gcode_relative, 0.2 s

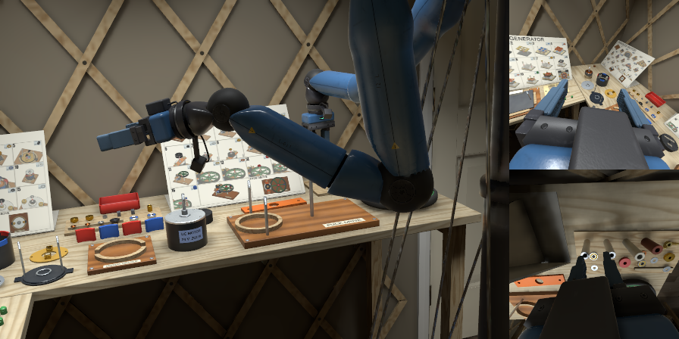R 620 -436 116, 0 0 -100, -41 -91 0, 34. L 481 403 341, 89 41 -21, 42 -91 0, 94. Base. Camera -379 986 531, 65 -72 -26, -75 -66 -7

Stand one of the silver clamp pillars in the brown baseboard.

T1 G91 G1 X3.5 Y6.2 Z2.2 A0.0 B0.0 C7.3 S34.0
